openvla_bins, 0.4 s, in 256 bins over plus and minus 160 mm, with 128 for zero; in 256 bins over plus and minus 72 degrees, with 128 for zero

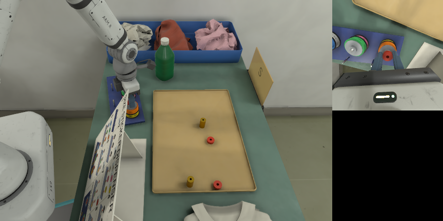R -132 -35 888, -1 66 75, 45 67 -59, 26. Base. Camera 720, 1 -66 -75

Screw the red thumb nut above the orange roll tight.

128 128 128 127 180 187 48 128 128 128
